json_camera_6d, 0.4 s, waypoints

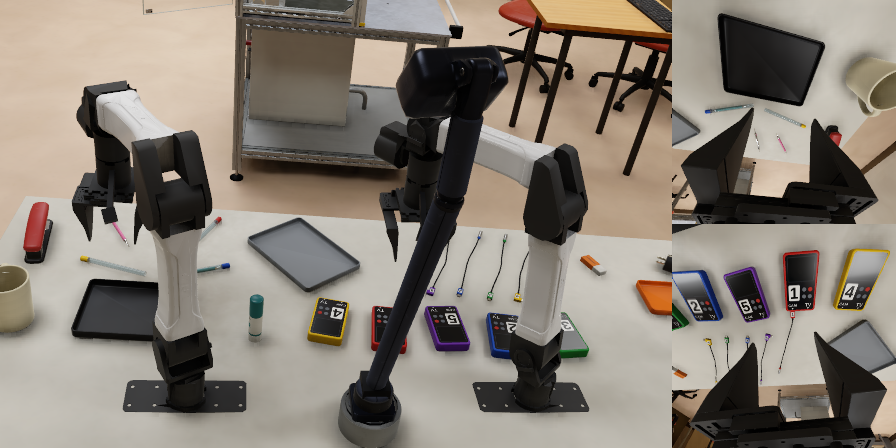R 148 57 1376, -6 79 61, -99 1 -11, 75. L -392 21 1322, -12 78 61, -99 -7 -11, 75. Camera 967, 10 -82 -56
{"right": {"position": [0.148, 0.057, 1.376], "rotation": [0.089, 0.613, -0.785, -0.994, 0.009, -0.106], "gripper": 0.075}, "left": {"position": [-0.392, 0.021, 1.322], "rotation": [0.041, 0.620, -0.783, -0.991, -0.072, -0.109], "gripper": 0.075}}

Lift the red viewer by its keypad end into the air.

{"right": {"position": [0.091, 0.129, 1.408], "rotation": [-0.053, 0.772, -0.633, -0.997, -0.074, -0.007], "gripper": 0.075}, "left": {"position": [-0.262, 0.003, 1.402], "rotation": [-0.057, 0.675, -0.736, -0.988, 0.067, 0.138], "gripper": 0.075}}
